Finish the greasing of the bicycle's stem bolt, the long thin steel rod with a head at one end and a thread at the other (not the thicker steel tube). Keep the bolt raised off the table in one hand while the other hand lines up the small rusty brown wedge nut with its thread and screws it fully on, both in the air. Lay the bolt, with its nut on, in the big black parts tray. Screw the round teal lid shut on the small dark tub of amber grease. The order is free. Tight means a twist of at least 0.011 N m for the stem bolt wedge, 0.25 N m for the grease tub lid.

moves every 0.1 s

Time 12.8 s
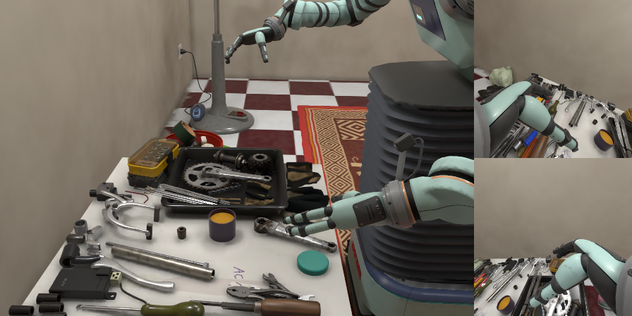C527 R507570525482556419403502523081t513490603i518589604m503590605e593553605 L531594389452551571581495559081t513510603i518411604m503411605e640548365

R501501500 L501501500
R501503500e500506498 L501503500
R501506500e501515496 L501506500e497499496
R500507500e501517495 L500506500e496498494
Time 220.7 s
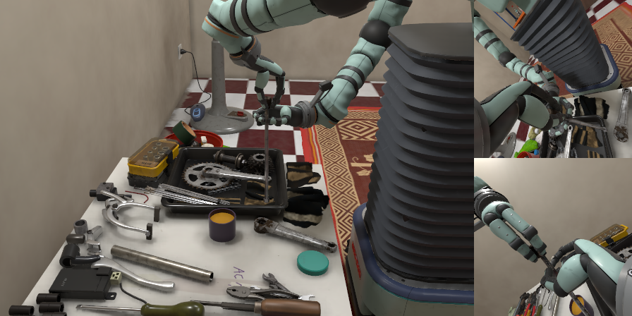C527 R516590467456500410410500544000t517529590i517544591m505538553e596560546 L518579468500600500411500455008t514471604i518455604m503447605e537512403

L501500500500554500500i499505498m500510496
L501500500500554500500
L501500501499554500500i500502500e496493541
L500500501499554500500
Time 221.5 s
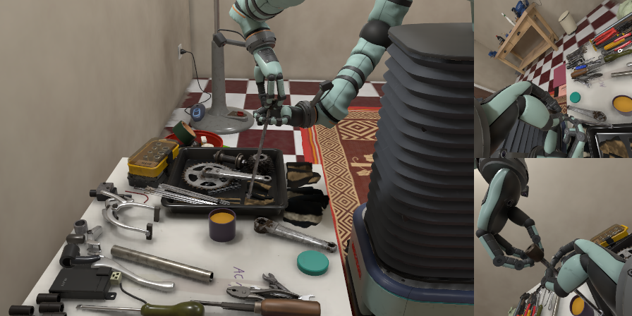C527 R516590466456500410410500544000t517529590i517544591m505538553e596560546 L518579468500600500461500592006t515471604i518457604m503448605e533509428

L501501501500551500500
L501501501500544500500e501504491
L501500500499532500500
L501500500499516500500
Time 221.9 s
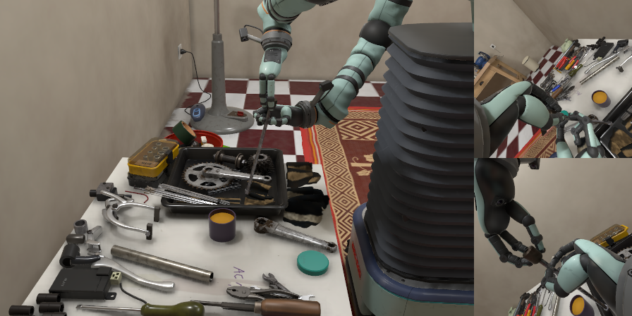C527 R516590466456500410410500544000t516529590i517544591m505538553e596560546 L517579468500600499516501599006t515471604i518457604m503448605e534511424

hold
hold
Lt497490497m501509496
Lt499496499i500501500m500504499
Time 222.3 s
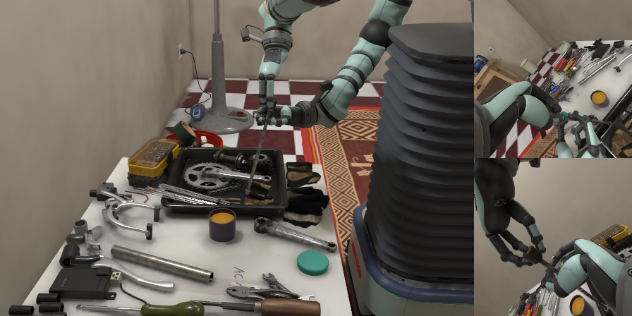C527 R516590466456500410410500544000t516529590i517544591m505538553e596560546 L517579468500600499517501598006t515471604i518457604m503448605e534512424

Lt500501500i500499500m500499500
Li500498500m500499500
Lt500501500i500497500m500498500
Lt500502499i500497500m500498499
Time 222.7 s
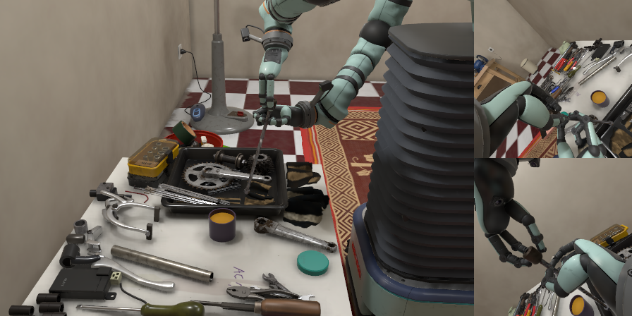C527 R516590466456500410410500544000t516529590i517544591m505538553e596560546 L517579468500600499517501598010t515473604i518455604m503446606e534512424

Lt499505500i500493501m500495500
Lt498513500i500482501m500490500
Lt497518500i500479501m500488500
Li500485501m500492500
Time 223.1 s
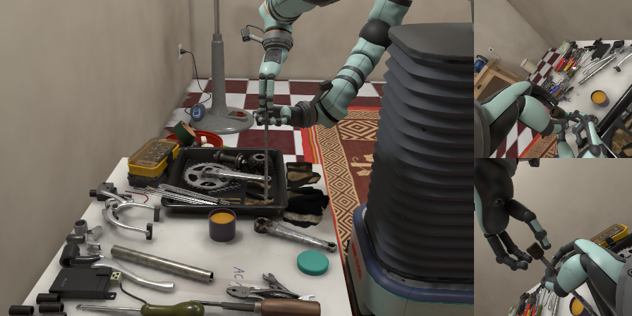C527 R516590467456500410410500544000t518529590i517544591m505538553e596560546 L517579468501600499517501598039t514487604i518437605m503435606e534512424

Lt499505500i500494500
hold
Lt500497500
hold
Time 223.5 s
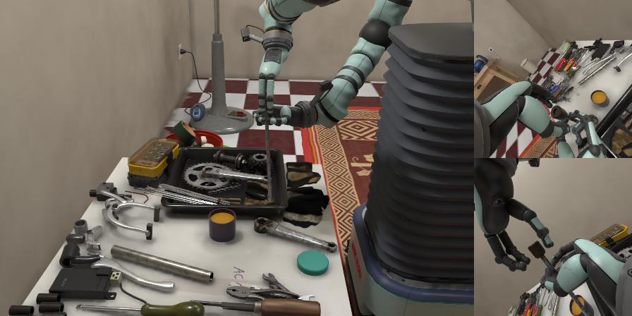C527 R516590467456500410410500544000t518529590i517544591m505538553e596560546 L517579468501600499517501598043t513489604i518434605m503433606e534512424

L501500500500499501500
L501500499500486501500
L501501499500470500500
L501501499500458500500
